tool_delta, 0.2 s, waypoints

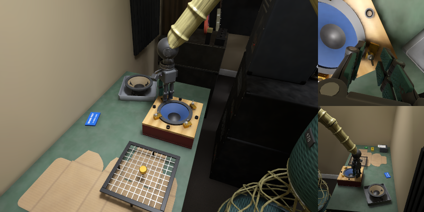R 45 521 691, 1 100 0, -42 0 91, 33. Camera 644, 2 65 76, 100 -2 0

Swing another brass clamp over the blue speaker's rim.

R500500510500500500500
